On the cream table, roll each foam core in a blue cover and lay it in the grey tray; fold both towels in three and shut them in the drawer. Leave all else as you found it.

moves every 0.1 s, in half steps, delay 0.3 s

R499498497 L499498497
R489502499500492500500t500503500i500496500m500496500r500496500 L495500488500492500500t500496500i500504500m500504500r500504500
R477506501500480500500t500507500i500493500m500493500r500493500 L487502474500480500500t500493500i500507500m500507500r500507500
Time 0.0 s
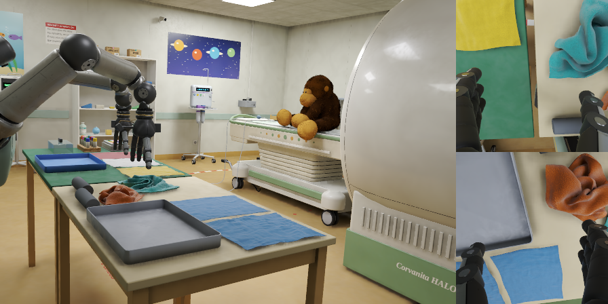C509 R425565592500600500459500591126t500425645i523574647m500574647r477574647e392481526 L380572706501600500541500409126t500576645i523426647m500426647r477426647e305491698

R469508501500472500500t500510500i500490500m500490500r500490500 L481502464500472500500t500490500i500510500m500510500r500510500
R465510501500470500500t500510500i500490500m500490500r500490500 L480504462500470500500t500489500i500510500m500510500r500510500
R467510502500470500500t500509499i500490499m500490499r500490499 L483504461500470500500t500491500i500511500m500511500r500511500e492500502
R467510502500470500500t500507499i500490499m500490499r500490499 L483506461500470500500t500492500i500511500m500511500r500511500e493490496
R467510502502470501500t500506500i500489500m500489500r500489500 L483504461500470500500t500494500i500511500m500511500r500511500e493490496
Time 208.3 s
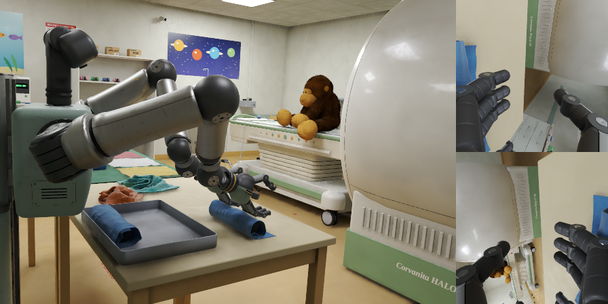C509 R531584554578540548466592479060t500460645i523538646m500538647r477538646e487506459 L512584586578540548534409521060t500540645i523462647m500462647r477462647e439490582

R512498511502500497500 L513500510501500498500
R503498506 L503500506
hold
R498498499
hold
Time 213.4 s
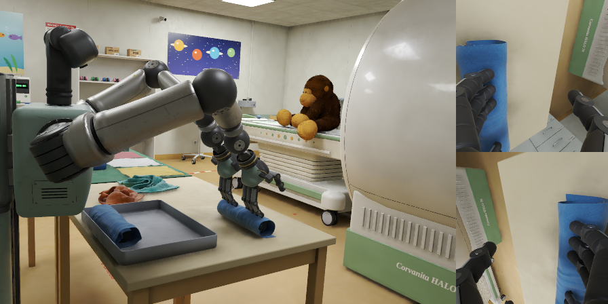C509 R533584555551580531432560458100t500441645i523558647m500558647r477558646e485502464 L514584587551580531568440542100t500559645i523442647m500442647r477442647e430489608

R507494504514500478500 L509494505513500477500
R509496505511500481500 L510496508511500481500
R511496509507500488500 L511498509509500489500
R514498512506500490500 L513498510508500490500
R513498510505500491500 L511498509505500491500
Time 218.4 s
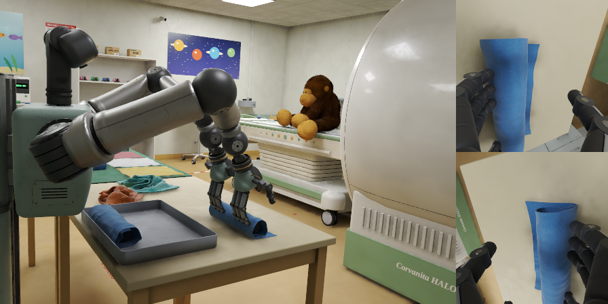C509 R524591549537590522423543453100t500441645i523558647m500558647r477558646e485502464 L505590580536591522577458547100t500559645i523442647m500442647r477442647e432495612

R513490510507500492500 L513490510507500492500
R514490508505500491500 L514490508505500491500
R513490510505500491500 L513490510505500491500
R512490511505500491500 L515490511505500491500
R513492510506500490500 L515492511506500490500
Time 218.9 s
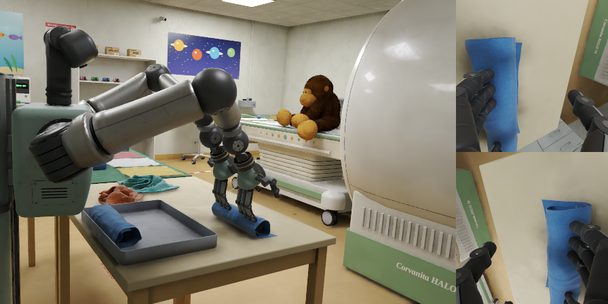C509 R528588551543586527427551455100t500441645i523558647m500558647r477558646e485502463 L509587582544586527573449545100t500559645i523442647m500442647r477442647e431493610

R511492509511500485500 L511492509511500485500
R510490506513500480500 L508492507513500480500
R507492504514500478500e501504489 L507494504514500478500m500499499
R507492504514502478500 L506494506514500478500
R506492506514500476500 L508496507515500477500
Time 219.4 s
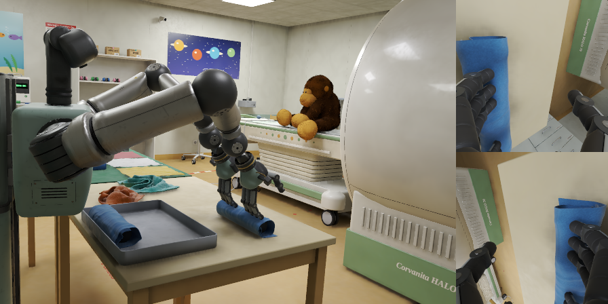C509 R532585554553579532433562459099t500441645i523558647m500558647r477558646e485503462 L513584585553579532567438541099t500559645i523442647m500443647r477442647e432492609

R509496505513500477500 L509498505513500477500
R510498506511500485500m500501499 L510500508510500483500m500499500
R513498510508500490500 L511502509508500490500
R515500511504500493500m500502499 L515502511507500492500m500498500r500497499
R516500511504500493500 L516502511504500493500
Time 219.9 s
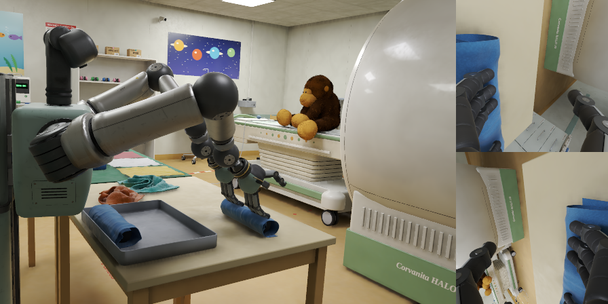C509 R535583555567562541447578468099t500441645i523558647m500557647r477557646e486504459 L516582586567562541553422533099t500559645i523442647m500443646r477444647e434492604

R516498511504500493500m500502500r500501500 L514502512504500493500e507506492
R515498511504500493500 L514502512504500493500r500497499
R508498507
Lm500498500r500497500
L497500501
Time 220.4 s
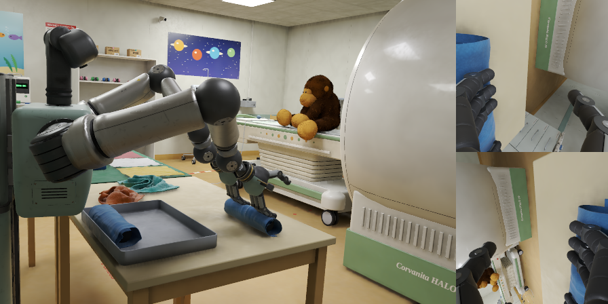C509 R540583558571556543452583471100t500441645i523558647m500558646r477558647e487507460 L521582590571556543547417529099t500560645i523442647m500443646r477443646e436493602

hold
L498498499t500498500i500501500m500501500r500501500
L498486499498500503500t500495500i500504500m500505500r500505500
L498474499496500507500
Rm500500501 L496476500493500512500i500504500m500505500r500504500
L492486498490500517500t500498500i500503500
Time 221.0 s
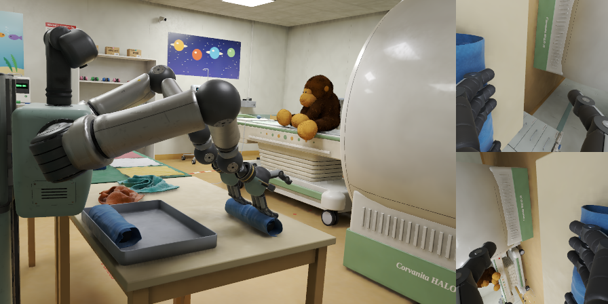C509 R541583559571555544453584472100t500441645i523558647m500558646r477558647e487508460 L522582590571555544547416529100t500559645i523442647m500442647r477442647e436494602

Rm500499500 L484498496487500520500t500500501i500501500
L475504491485500523500t500496500i500502500m500503500r500504500
L471508491483500527500t500499500i500501500m500501500r500501500
L470510488483500527500t500498500m500501500r500501500
L472518489484500525500m500499500r500499500
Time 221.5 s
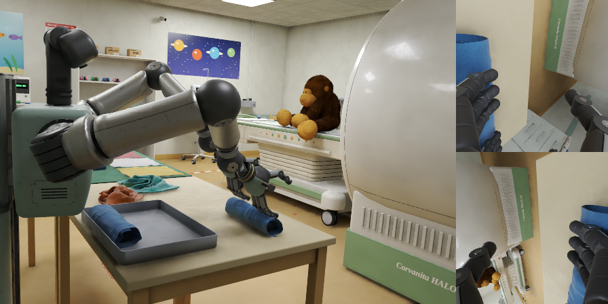C509 R541583559571555544453584472100t500441645i523558647m500558647r477558647e487508460 L520579589563567539557426535090t500555645i523447647m500448646r477447646e432491606

L474526490485500523500
L476534494485500523500e507516508
L480538496487500523500
L488536498490500517500
L496534500493500512500
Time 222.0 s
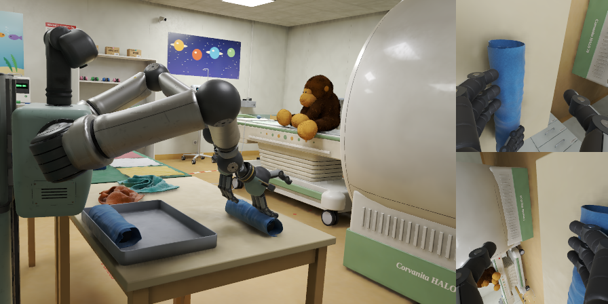C509 R541583559571555544453584472099t500441645i523558647m500558647r477558647e487508460 L513584586545585527572448545087t500554645i523448647m500449646r477448647e430492612

L499530502493500508500
L499528502496500507500
L501524503497500505500
L502524501497500505500
L505522503495500504500
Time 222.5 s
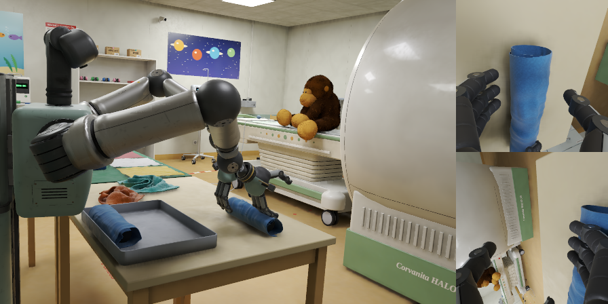C509 R541583559571555544453584472099t500441645i523558647m500558647r477558647e488508460 L510594586531593519579463549087t500553645i523448647m500448646r477448646e433498613

L507518504496500503500
L503510504499500502500
hold
hold
hold
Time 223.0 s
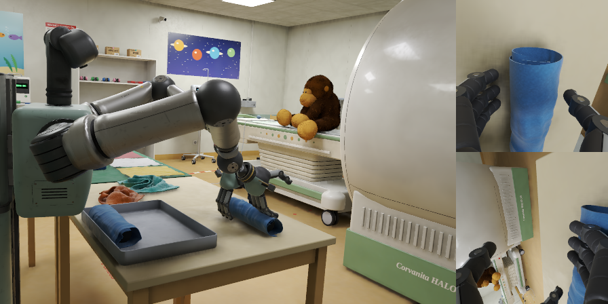C509 R541583559571555544453584472099t500441645i523558647m500558647r477558647e488508460 L511601586527595516581469550087t500553645i523448647m500448646r477448646e436502613

Lt500499500i500501500m500502500r500502500
Lt500495500i500505500m500506500r500506500
Lt500492500i500508500m500509500r500509500
Lt500489500i500510500m500511500r500511500
L498498499i500511500m500511500r500511500
Lt500493500i500512500m500512500r500511500
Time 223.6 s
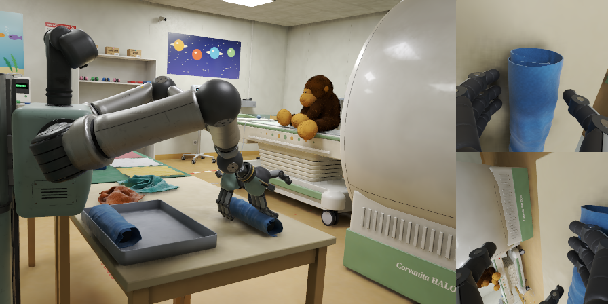C509 R541583559571555544453584472099t500441645i523558647m500558647r477558647e487508460 L511601587526595516581469550082t500551645i523450647m500452646r477452646e436503613

Lt500495500i500512500m500511500r500511500
Lt500494500i500505500m500505500r500505500
Lt500492500i500505500m500504500r500505500
Lt500499500i500501500m500501500r500501500
Lt500496499i500504499m500504500r500504500
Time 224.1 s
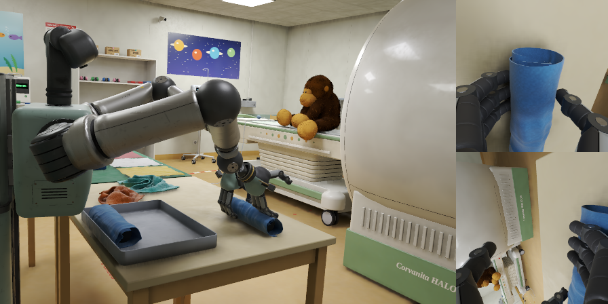C509 R541583559571555544453584472099t500441645i523558647m500558647r477558647e487508460 L511601587526595516581469550055t500541645i523466647m500468647r477467647e436503613

Lt500492498i500505499m500506499r500506499
Lt500490498i500506499m500506499r500506499
Lm500506499r500506499
Lr500507499
Li500502500
Lm500507499
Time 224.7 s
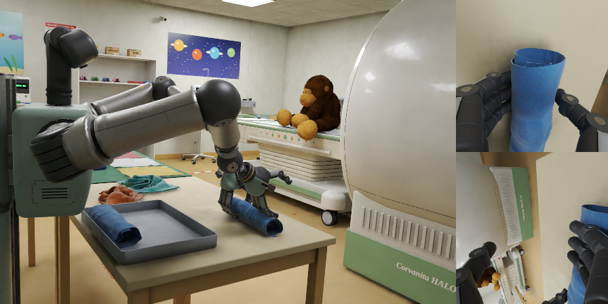C509 R541583559571555544453584472099t500441645i523558647m500558647r477558647e488508460 L511601587526595516581469550051t500538645i523472646m500469647r477469647e436503613

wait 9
R497484498498500503500t500503500i500497500m500496500r500496500
R493472496496500507500t500505500i500495500m500495500r500495500
R490474494491500511500i500495500m500495500r500495500
R487488495489500516500r500497500
R481498494487500520500t500500501i500499500
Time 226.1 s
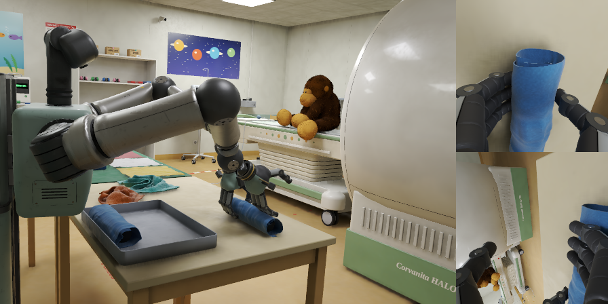C509 R540581559571556543452583471097t500442645i523556647m500556646r477556646e487507460 L512601587526595516581469550050t500537645i523475646m500469647r477469647e436503613

R475504491484500525500t500504500i500497500m500497500r500497500e492484518
R474506490484500525500t500501500i500499500m500499500r500499500e493484521
R472510489484500525500t500502500i500498500m500499500r500499500
R471520491485500526500i500501500m500501500r500501500
R474526493485500526500
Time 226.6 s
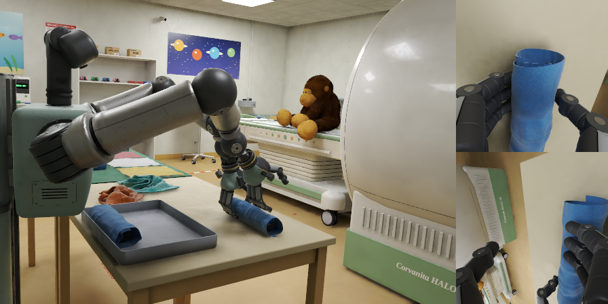C509 R536580557559573536438569462088t500446645i523552647m500551646r477552646e485502462 L512601587526595516581469550050t500537645i523475646m500469647r477469647e436503613

R477534492485500523500
R480538496485500523500
R488538498488500518500
R494532499491500511500
R498530499495500509500
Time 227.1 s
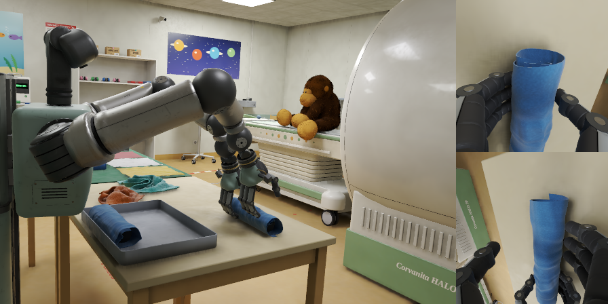C509 R529588554539589524424546454088t500446645i523552647m500552646r477552646e485502467 L511601587526595516581469550050t500537645i523475646m500469647r477469647e436502613

R499526502497500505500
R499526502497500505500
R503524502497500505500
R505522503497500505500
R507520504498500503500
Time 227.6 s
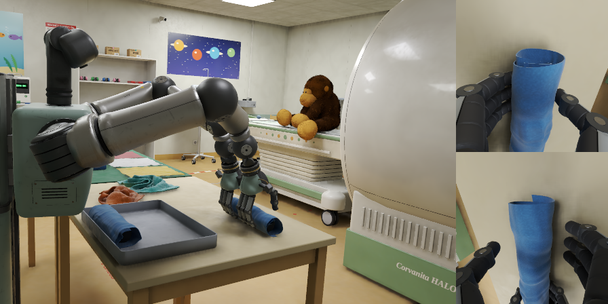C509 R528597554530594518420535451088t500446645i523552647m500552646r477552646e486506473 L511601587526595516581469550050t500537645i523475646m500469647r477469647e436502613

R503510502499500502500
hold
hold
Rt500502500i500498500m500498500r500498500
Rt500505500i500495500m500494500r500494500
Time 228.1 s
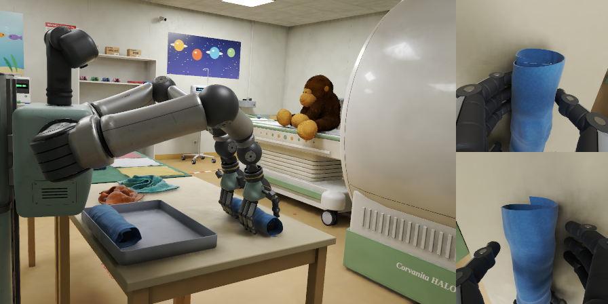C509 R529602555526595516419531450088t500446645i523552647m500552646r477552646e487510477 L511601587526595516581469550050t500537645i523475646m500469647r477469647e436502613

Rt500509500i500491500m500491500r500491500
Rt500511500i500489500m500489500r500489500
Ri500489500m500489500r500489500
Rt500506500i500488500m500488500r500488500
Rt500505500i500489500m500489500r500489500
Rt500507500i500495500m500495500r500495500
Rt500509500i500495500m500496500r500496500
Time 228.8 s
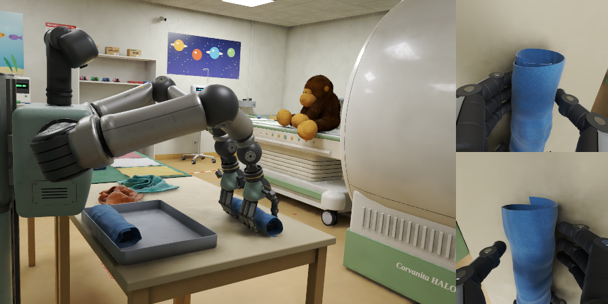C509 R529602555527595516419531450067t500456645i523541647m500540646r477541646e487510477 L511601587526595516581469550050t500537645i523475646m500469647r477469647e436502613

Rt500501500i500499500m500499500r500499500
Rt500504499i500496500m500496500r500496500
Rt500508498i500494499m500494499r500494499
Rt500509498i500494499m500493499r500494499
Ri500494499
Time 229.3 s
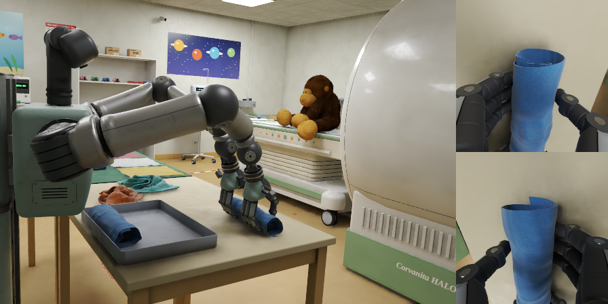C509 R529602555527595516419531450052t500462645i523532647m500532647r477531647e487510477 L511601587526595516581469550050t500537645i523475646m500469647r477469647e436502613

hold
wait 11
R498488499 L498488499
R498478499499500502500 L498478499499500502500
R498472499 L497474498
R497474498499500502500 L497474498499500502500
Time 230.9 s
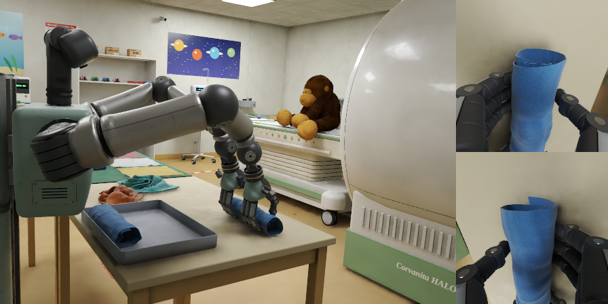C509 R529602555526595516419531450050t500462645i523531647m500530647r477530646e487510477 L511601587526595516581469550050t500537645i523475646m500469647r477469647e436502613

R497474498499500502500 L497474498
R497474498499500502500e491482509 L497474498498500503500
R495474497499500502500e491482509 L497474498
R495472497499500502500e494490506 L495474497
R490474497498500503500 L490474497498500503500
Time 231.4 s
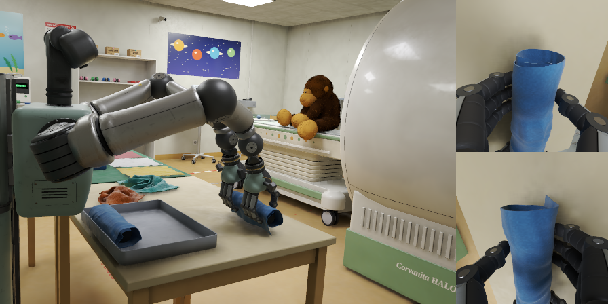C509 R529595555525596515418529450050t500462645i523530647m500530647r477530646e486507477 L511594586525596515581471550050t500538645i523475646m500469647r477469647e434500613

R486472497497500505500 L486472497497500505500
R477472496497500505500 L477472496497500505500
R466472495497500505500 L466472495496500507500e483480506
R457470495496500507500 L457470495496500507500
R450470495494500506500 L450470495497500505500
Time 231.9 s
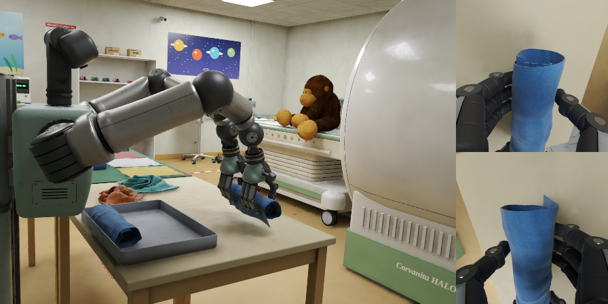C509 R527588554521597513418525449050t500462645i523530647m500530647r477530646e484502478 L509587586522597513582475551050t500538645i523475646m500469647r477469647e432496613

R444472494494500506500 L444470494496500507500
R444472494497500505500e485474498 L446472495494500506500
R463482496e488478500 L465482497
R488492498499500502500 L488494498
R499500497
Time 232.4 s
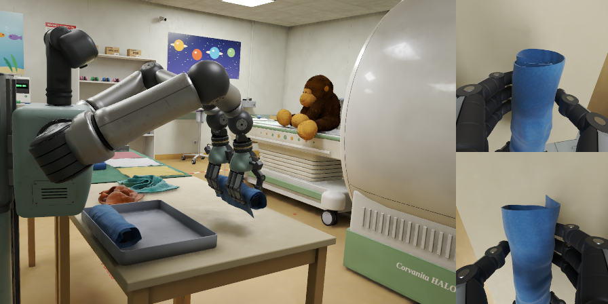C509 R514581553516598510416519449050t500462645i523530647m500530647r477530646e481497477 L496580585516598510584481552050t500538645i523475646m500469647r477469647e426491617

L501500498
hold
hold
R497496498 L497496498
L497496498
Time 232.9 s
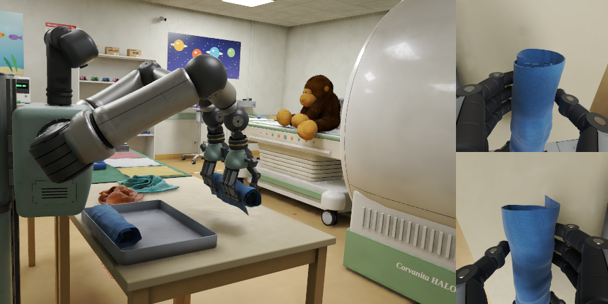C509 R511579553515598509416517449050t500462645i523530647m500530647r477530646e480494476 L494579584515598509584483552050t500537645i523475646m500469647r477469647e423490619

hold
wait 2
B499500500
B498500501
B496500502
B494500502
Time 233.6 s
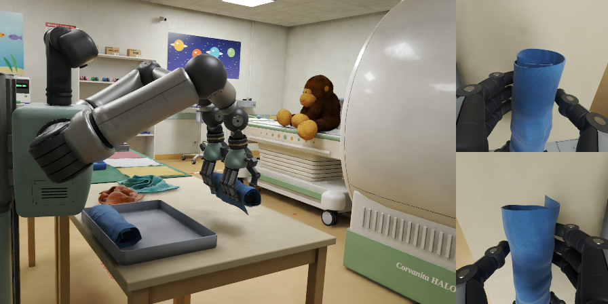C509 R511579552515598509416517449050t500462645i523530647m500530647r477530646e479494476 L493578584515598509584483552050t500537645i523475646m500469647r477469647e423489619

B493500503
B492500503
B491500503
B490500504
B490500504
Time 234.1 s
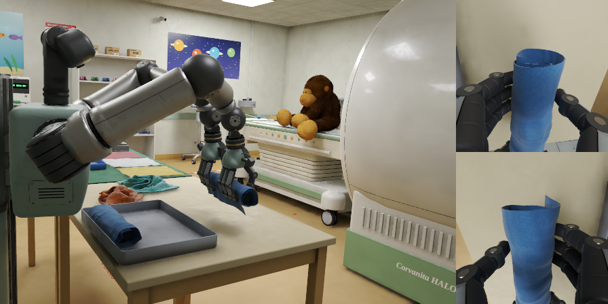C509 R509579553515598509416517448050t500462645i523530647m500530647r477530646e477494476 L490578584515598509583483552050t500537645i523475646m500469647r477469647e420489619

B490500504
B490500504
B491500504
B492500504
B492500503
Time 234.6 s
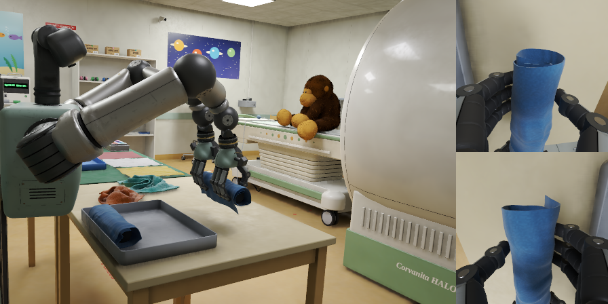C509 R503579553515598509417517447050t500462645i523530647m500530647r477530646e473494476 L484578584515598509583483553050t500537645i523475646m500469647r477469647e413489617

B493500503
B494500502
B496500502
B498500501
hold
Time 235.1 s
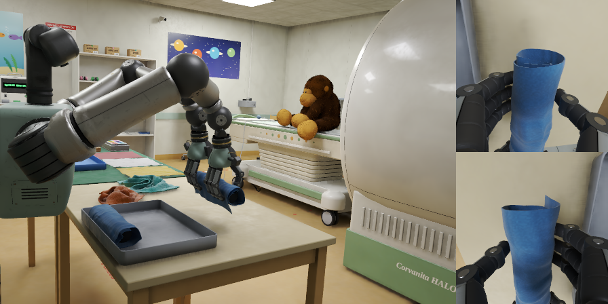C509 R498579553514598510418517446050t500462645i523530647m500530647r477530646e469494476 L479578584515598509582483555050t500537645i523475646m500469647r477469647e408489617

B499500500
B497500501
B495500502
B494500502
B493500503
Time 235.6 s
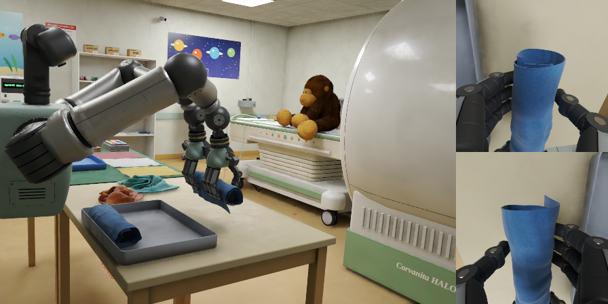C509 R497579553514598510418517445050t500462645i523530647m500530647r477530646e468494476 L478578584515598509582483555050t500537645i523475646m500469647r477469647e406489616

B492500503
B491500504
B490500504
B490500504
B490500504
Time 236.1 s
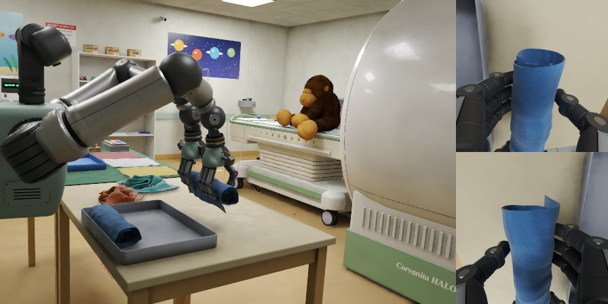C509 R493579553514598510419517445050t500462645i523530647m500530647r477530646e465494476 L474578584515598510581482556050t500537645i523475646m500469647r477469647e402489616

B490500504
B491500504
B491500504
B492500503
B494500502
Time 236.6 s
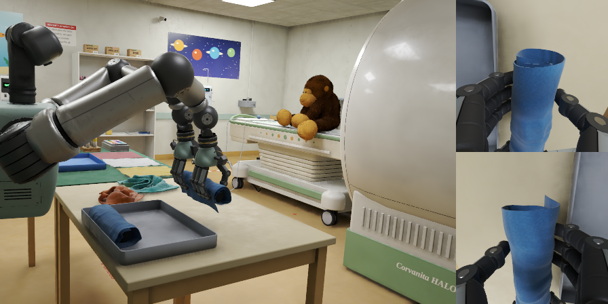C509 R487579553514598510419517443050t500462645i523530647m500530647r477530646e461494475 L467578584515598510580482557050t500537645i523475646m500469647r477469647e395489614

B495500502
B496500502
hold
B499500500
B497500501
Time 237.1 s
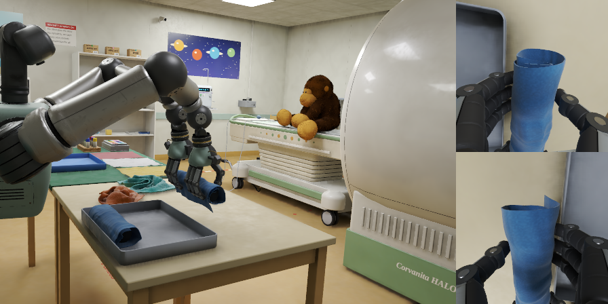C509 R483579553514598510420517442050t500462645i523530647m500530647r477530646e457494475 L463578584514598510580482558050t500537645i523475646m500469647r477469647e390489613

B495500502
B493499503
B492500503
B494500503
hold
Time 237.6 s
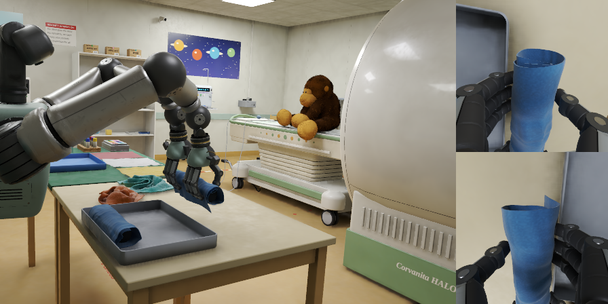C509 R482579553514599510420517442050t500462645i523530647m500530647r477530646e456494475 L461579584514598510579483558050t500537645i523475646m500469647r477469647e388489613

hold
hold
hold
hold
R476502482498502503500 L476502482498502503500
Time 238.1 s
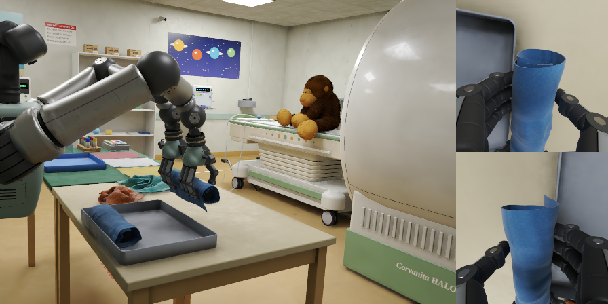C509 R479579553514598510421517441050t500462645i523530647m500530647r477530646e454494475 L458578583514598510579482559050t500537645i523475646m500469647r477469647e385489612

R458510465496504507500 L459510466493504508500
R450512458495504509500e504498477 L453512460493504508500
R450512458494506510500e496486479 L452512459493506508500
R450510458494506510500e496486479 L452510459492506510500
R450510458495506509500 L452510462492504510500
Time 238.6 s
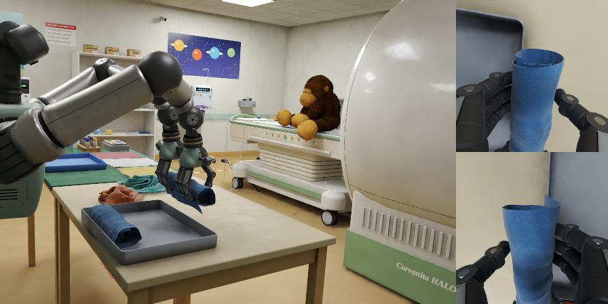C509 R475580550511599509420514442050t500462645i523530647m500530647r477530646e455494472 L454580580512599508580486558050t500538645i523475646m500469647r477469647e385490613

R452512459495506509500 L452512462492506510500
R450512458494506510500 L452512459492506510500
R450512458494506510500 L453510460492506510500
R452510462495506509500 L456510464492504510500t500490499e503504504
R471506477497504505500 L471506477494502506500
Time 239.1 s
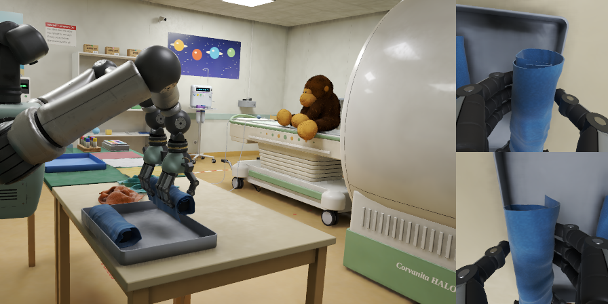C509 R461584539503600504416504445050t500462645i523530647m500530647r477530646e455492465 L441583569504600501584496555050t500538645i523475646m500470647r477469647e384491615

R489502491498502503500
L497500498
hold
L498498499
hold
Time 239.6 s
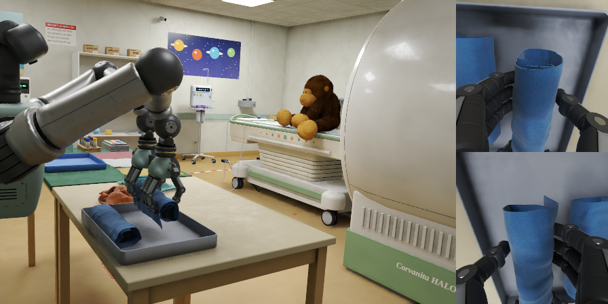C509 R452586531496600500415497447050t500462645i523530646m500530647r477530646e457493460 L433586562498600497585503552050t500538645i523475646m500470647r477470647e384492616

R498506499 L497506498
R497522498 L495520497
R495532497 L493530496499502502500
R493530496499502502500 L492530493r500506499
R490526494 L490526492499500502500
R490520494499500502500 L490520494498500503500
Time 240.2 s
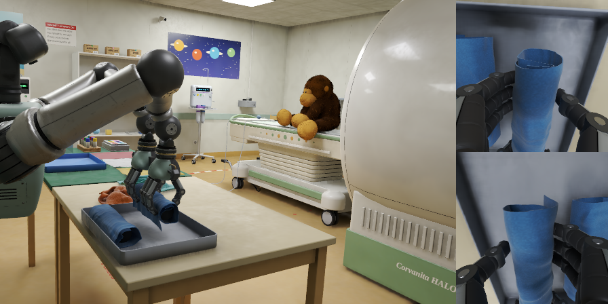C509 R451589531496600500415496447050t500462645i523530646m500530647r477530646e457495461 L432588562498600496585504553050t500538645i523475646m500470647r477470647e385493617

R488516493498500503500 L486518492495500504500
R486514492497502505500 L486514492495500504500
R486512492499502506500 L486512492495500504500
R485510489499502506500 L483510490495500504500
R485508489499500506500e501504498 L484508489495500504500
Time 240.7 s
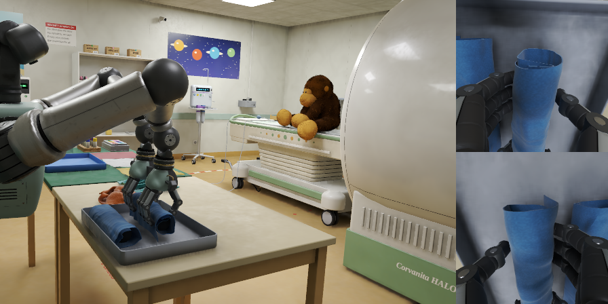C509 R449596530493600498415494447050t500462645i523530646m500530647r477530646e460499462 L430595561495600495585507552050t500538645i523475646m500470647r477470647e387498618

R486506492497500505500 L484506491495500504500
R486506492498502503500 L484506491495500504500
R486506492498502503500 L486506492497500505500
R487504490497502505500 L487504490497500505500
R487504490 L487504490497500505500
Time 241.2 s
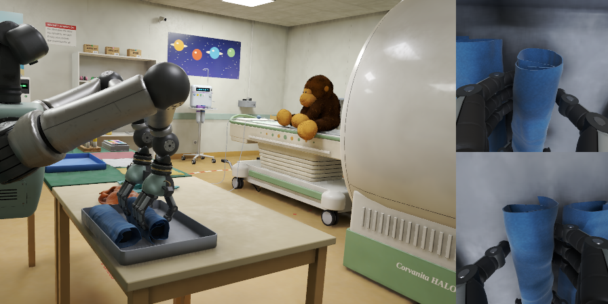C509 R445599527488599496416487448050t500462645i523530646m500530647r477530646e460501461 L426598559491599490585513552050t500538645i523475646m500470647r477470647e387501619

R490502494498500503500 L488502493
R495500497499500502500
hold
Li500501500
hold
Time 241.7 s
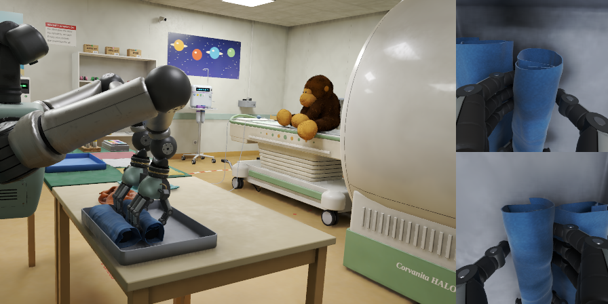C509 R442600525484598494416483448050t500462645i523530646m500530647r477530646e461502461 L423600557487598488584517551050t500538645i523475646m500470647r477470647e388503620

hold
hold
R500500500 L498500499
hold
L498500499
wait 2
R500498500t500508499i500497499m500497499r500496499 L500498500t500492499i500499500m500505499r500504499
R502498501499502502500t500501500i500505500m500504500r500504500 L502498501499500502500t500498500i500491501m500497500r500497500
R503498502t500494500i500512500m500512500r500512500 L502498501t500506500i500483501m500489500r500488500
R502496501499500502500t500491500i500515500m500514500r500514500 L502496501499500502500t500509500i500482501m500486500r500486500
